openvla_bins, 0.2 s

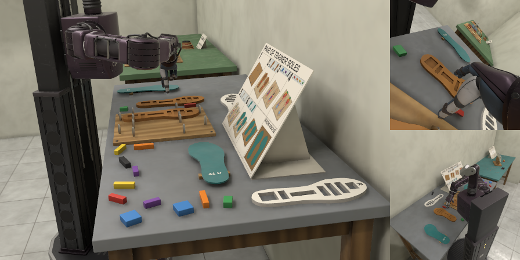R -107 -159 1662, 7 94 34, -15 -33 93, 81, tips 13 -9 104, 20 87 105, 5 88 106, -8 34 55, -18 33 50. Base. Camera 502, -5 -94 -34

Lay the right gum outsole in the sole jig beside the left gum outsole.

133 120 166 128 126 130 254 128 128 128 128 128 128 128 128 128 128 128 128 128 128 128 128 128 128
